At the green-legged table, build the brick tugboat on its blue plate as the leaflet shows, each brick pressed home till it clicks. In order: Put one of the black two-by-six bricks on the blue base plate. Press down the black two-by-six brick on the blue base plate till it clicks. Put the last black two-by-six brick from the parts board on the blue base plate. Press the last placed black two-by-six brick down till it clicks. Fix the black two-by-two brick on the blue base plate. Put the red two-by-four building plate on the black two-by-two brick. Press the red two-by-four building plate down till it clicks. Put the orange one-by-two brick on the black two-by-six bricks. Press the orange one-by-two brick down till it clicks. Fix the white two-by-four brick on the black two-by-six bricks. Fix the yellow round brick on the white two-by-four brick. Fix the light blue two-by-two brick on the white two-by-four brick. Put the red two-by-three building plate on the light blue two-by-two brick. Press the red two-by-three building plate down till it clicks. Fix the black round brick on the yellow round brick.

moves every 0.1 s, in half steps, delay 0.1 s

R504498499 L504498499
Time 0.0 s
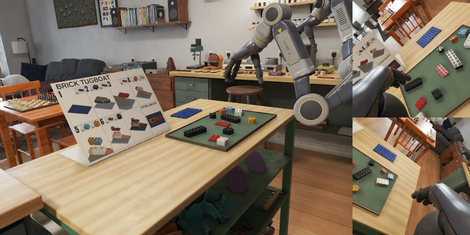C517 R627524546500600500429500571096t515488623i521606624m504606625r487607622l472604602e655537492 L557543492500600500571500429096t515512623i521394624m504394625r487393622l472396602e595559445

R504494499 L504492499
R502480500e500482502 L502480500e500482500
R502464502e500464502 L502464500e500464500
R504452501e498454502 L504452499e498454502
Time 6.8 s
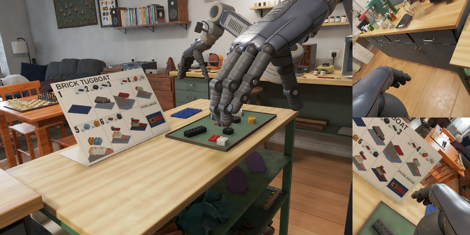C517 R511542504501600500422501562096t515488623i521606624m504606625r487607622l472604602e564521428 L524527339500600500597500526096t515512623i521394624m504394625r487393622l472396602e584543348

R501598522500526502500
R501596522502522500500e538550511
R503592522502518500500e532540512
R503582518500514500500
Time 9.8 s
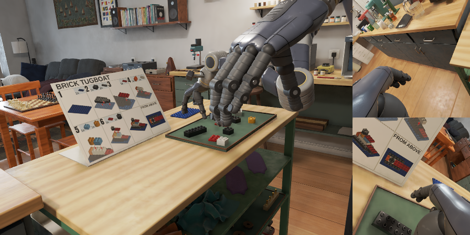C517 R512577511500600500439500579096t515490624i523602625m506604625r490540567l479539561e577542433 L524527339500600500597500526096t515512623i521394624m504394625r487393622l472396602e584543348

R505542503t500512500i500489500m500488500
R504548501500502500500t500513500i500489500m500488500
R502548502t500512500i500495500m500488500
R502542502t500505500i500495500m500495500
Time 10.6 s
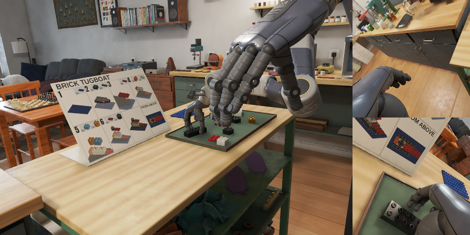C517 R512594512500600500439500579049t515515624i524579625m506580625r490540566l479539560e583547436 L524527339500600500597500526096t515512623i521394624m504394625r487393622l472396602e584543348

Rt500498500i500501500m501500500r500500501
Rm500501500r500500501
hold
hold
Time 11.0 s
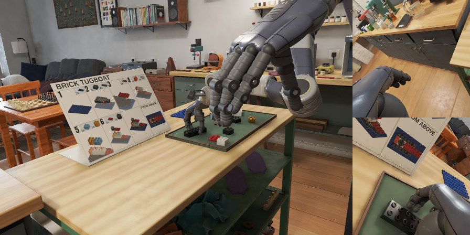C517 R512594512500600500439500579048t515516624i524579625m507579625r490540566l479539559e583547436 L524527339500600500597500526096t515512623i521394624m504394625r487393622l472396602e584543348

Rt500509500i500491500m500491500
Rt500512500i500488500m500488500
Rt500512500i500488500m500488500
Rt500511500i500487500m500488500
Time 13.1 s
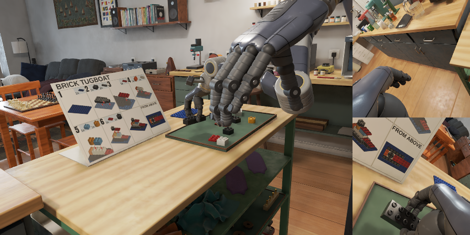C517 R512582514500600500439500579027t515525624i524567625m506567625r490541556l478541551e577544435 L524527339500600500597500526096t515512623i521394624m504394625r487393622l472396602e584543348

R501482563500496500500
R507478580498492500500
R529482589498490500500e442510557
R548490592500488500500e451516564
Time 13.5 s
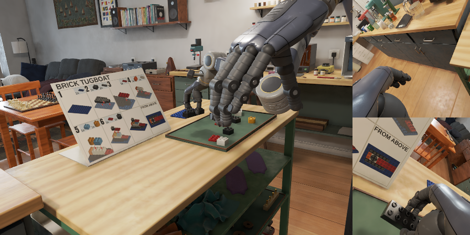C517 R513578529500600500436500576027t515525624i524567625m506567625r490542556l478542551e567546443 L524527339500600500597500526096t515512623i521394624m504394625r487393622l472396602e584543348

R536494596500488502500e449516578
R511496602500488502500e440506591
R484500601500488500500e439492596
R464502598500486500500e443482595
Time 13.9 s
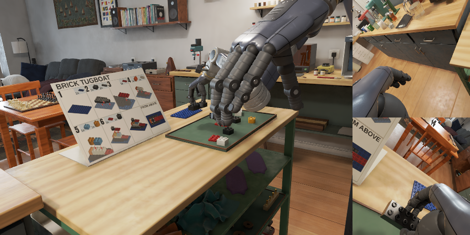C517 R518577551500600499429500570027t515525624i524567625m506567625r490542556l478542551e555549461 L524527339500600500597500526096t515512623i521394624m504394625r487393622l472396602e584543348

R453502596502486502500e451476592
R453506594502488502500e459472591
R455514593502490502500e471472591
R461524593502490502500e483476591
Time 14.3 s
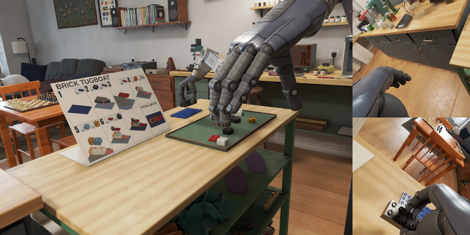C517 R507579572501600499422501562027t515525624i524567625m506567625r490542556l478542551e543543483 L524527340500600500597500526096t515512623i521394624m504394625r487393622l472396602e584543348

R470534585502492502500e492480586
R478540574500494502500
R486534555502496502500
R493526533
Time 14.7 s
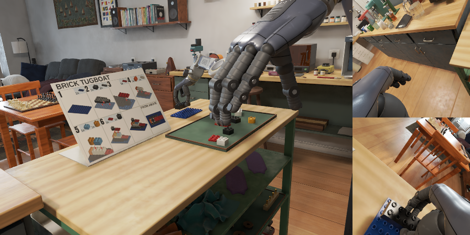C517 R501587592501600499418501557027t515525624i524567625m506567625r490542556l478542551e541538505 L524527340500600500597500526096t515512623i521394624m504394625r487393622l472396602e585543348

R496512515
hold
Rt500515496m500493497r500501500
hold
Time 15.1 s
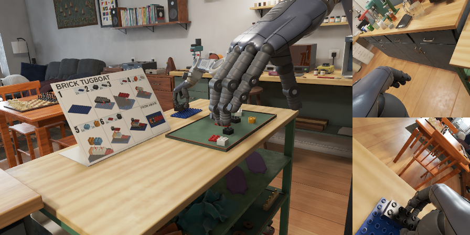C517 R500589594500600500418500557027t515525624i524567625m506567625r490542556l478542551e542538507 L524527340500600500597500526096t515512623i521394624m504394625r487393622l472396602e585543348

hold
hold
hold
R501498496
hold
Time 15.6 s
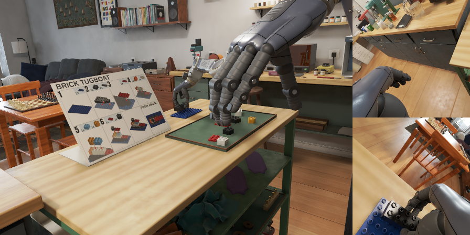C517 R500589594500600500418500557027t514525624i524567625m506567625r490543556l478542551e542538507 L524527340500600500597500526096t515512623i521394624m504394625r487393622l472396602e585543348

hold
hold
R506502499500504500500
R508504501500508500500
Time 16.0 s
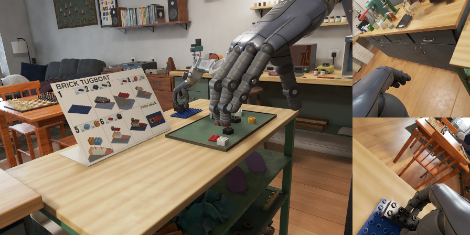C517 R500589593500600500418500557027t514525624i524567625m506567625r490543556l478542551e542538507 L524527340500600500597500526096t515512623i521394624m504394625r487393622l472396602e585543348

R506508499
R504510499
R502512500
R502510500
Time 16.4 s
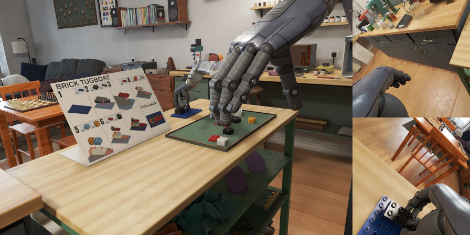C517 R501592593500600500420500560027t514525624i524567625m506567625r490543556l478542551e542539506 L524527340500600500597500526096t515512623i521394624m504394625r487393622l472396602e585543348

R502508498
R502506498
R502504500
hold
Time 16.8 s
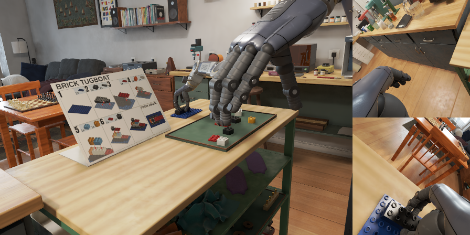C517 R501594593500600500420500560027t514525624i524566625m506567625r490543556l478542551e543540506 L524527340500600500597500526096t515512623i521394624m504394625r487393622l472396602e585543348

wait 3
R500502500
hold
R502502500t502515497
hold
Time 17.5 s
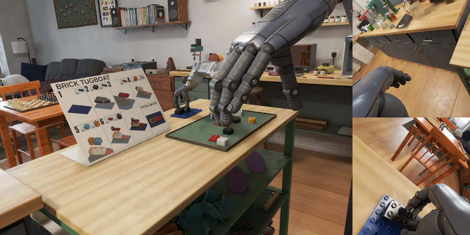C517 R501594594500600500420500560027t514525624i524566625m506567625r490543556l478542551e543540506 L524527340500600500597500526096t515512623i521394624m504394625r487393622l472396602e585543348

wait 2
Rt501508498i499497499m500497499
Rt500499500i500499500m500499500
R502500500t500498500i500501500m500501500
Rt500497500i500503500m500503500
Rt500497500i500504500m500504500
Rt500494500i500508500m500508500r500499502l500499501
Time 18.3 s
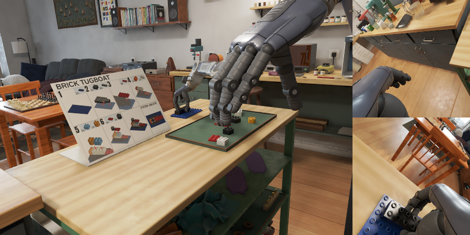C517 R501594594500600500420500560031t514522624i524568625m506568625r490543556l478542551e543540506 L524527340500600500597500526096t515512623i521394624m504394625r487393622l472396602e585543348

Rt501495500i500507500r500497503l501497503
Rt501497500r500498506l500499504
Rm500502500r500499504l501499503
Rr500500503l501500505
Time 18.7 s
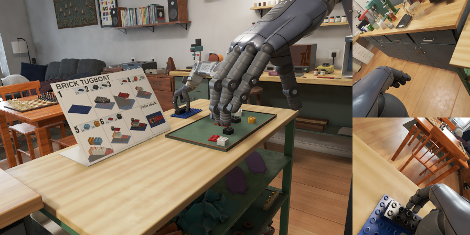C517 R501594594500600500420500560044t515517624i524576625m506576625r490540559l478540553e543540506 L524527340500600500597500526096t515512623i521394624m504394625r487393622l472396602e585543348

Rr500500502
Rr500500502l500500504
R502490498r500500502
R502476498r500500502
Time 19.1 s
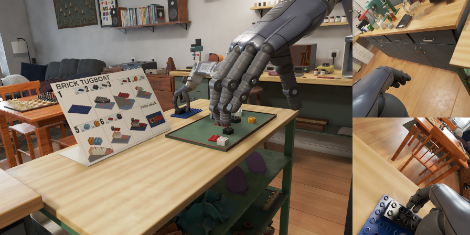C517 R501594594500600500420500560045t515517624i524576625m506577625r490540563l479539558e543540506 L524527340500600500597500526096t515512623i521394624m504394625r487393622l472396602e585543348

R502468500r500500502
R502466500
R502474500
R504488497
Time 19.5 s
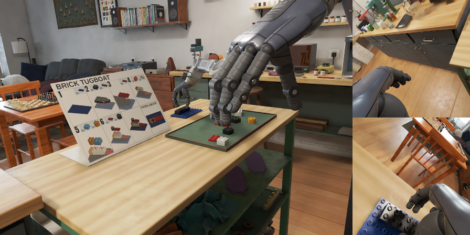C517 R500587594500600500420500560045t515517624i524576625m506577625r490540566l478539560e542538506 L524527340500600500597500526096t515512623i521394624m504394625r487393622l472396602e585543348

hold
R502498500
hold
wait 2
R491500507t500503500i500499500m500499500
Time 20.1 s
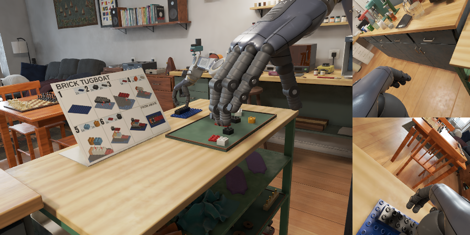C517 R501587594500600500420500560045t515517624i524576625m506577625r490540566l478539560e542538506 L524527340500600500597500526096t515512623i521394624m504394625r487393622l472396602e585543348

R478502517t500505500i500498500m500498500r500500498l501500498e495482521
R476502518t500503500i500499500m500499500r500500501l501500500
R482504513t500499500r500500501
R491510507t500498500
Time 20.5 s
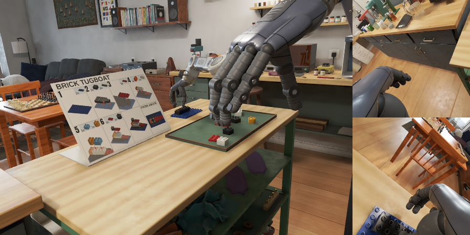C517 R496588597500600500420500560040t515520624i524575625m506575625r490540565l479539559e541535510 L524527340500600500597500526096t515512623i521394624m504394625r487393622l472396602e585543348

R500516502
R504526497
R502532498
R504546497
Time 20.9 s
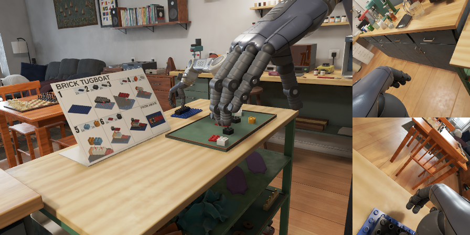C517 R495590598500600501420500560042t515518624i524575625m506576625r490540566l479539560e542536511 L524527339500600500597500526096t515512623i521394624m504394625r487393622l472396602e584543348

R504558497
R502558498
R502552500
R502532500
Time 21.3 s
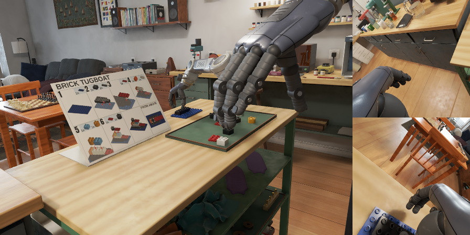C517 R495591597501600500420500560041t515519623i524575625m506576625r490540566l479539560e543536513 L525527338500600501597500526096t515512623i521394624m504394625r487393622l472396602e585543348

R502510498t501500502
R502488498
R504472497e490492485
R504472497
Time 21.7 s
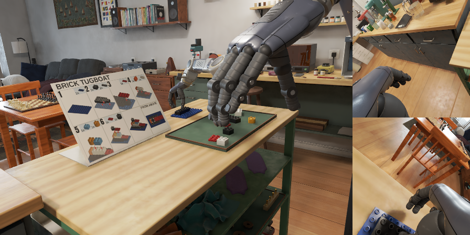C517 R495590598501600499420501560042t515519625i524575625m506576625r490540566l479539560e542536512 L523527340500600500597500526096t515512623i521394624m504394625r487393622l472396602e584543348

R503484495
Rt499500499
R502498500
hold
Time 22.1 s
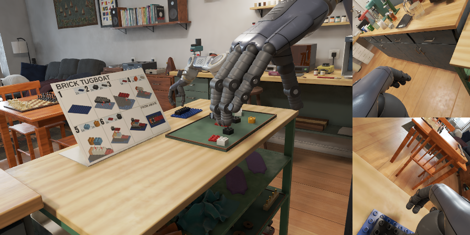C517 R495587597500600500420500560041t515519625i524575625m506576625r490540566l479539560e541535511 L524527340500600500597500526096t515512623i521394624m504394625r487393622l472396602e585543348

hold
hold
hold
hold
R513490492500502500500t500495500i500505500m500504500
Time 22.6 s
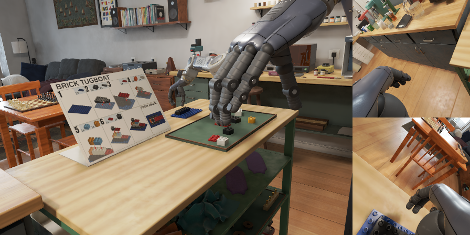C517 R495587597500600500420500560042t515519624i524575625m506576625r490540566l479539560e541535511 L524527340500600500597500526096t515512623i521394624m504394625r487393622l472396602e585543348

R524482482500504500500t500487500i500513500m500513500
R538474468500504500500t500479500i500520500m500520500
R551468458500506500500t501478500i500521500m500525500
R563470448498510500500t501483499i500516499m500519500
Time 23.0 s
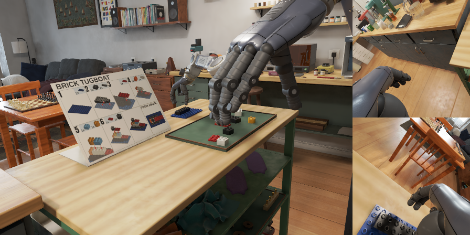C517 R500584594500600500421500562066t515507624i524588626m506588625r490540566l479539560e540537505 L524527340500600500597500526096t515512623i521394624m504394625r487393622l472396602e585543348

R570474441498512500500t500489499e505522435
R574482439500512500500i500505499m500503500e508524432
R576488439498514498500
R578494438498514498500
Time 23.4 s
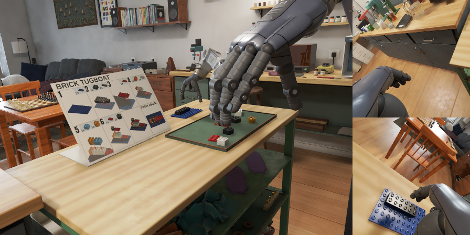C517 R517578580499600501428499569096t515488623i524606624m506606625r490540566l479539560e543544488 L524527340500600500597500526096t515512623i521394624m504394625r487393622l472396602e584543348

R576498437498514498500
R576502439498514498500e533526437
R576504439498514500500e536522438
R578508438498512500500e542522437
